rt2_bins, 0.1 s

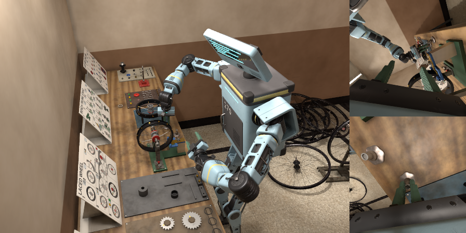R 370 -370 33, -1 -1 -100, 98 -21 0, 13. L 299 -17 162, -1 -100 0, 67 0 -75, 68. Base. Camera 679 1129 1166, -19 -79 -58, -97 25 -1

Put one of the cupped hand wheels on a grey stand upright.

0 128 129 133 128 128 128 255 128 128 128 128 128 128 98 128 128 128
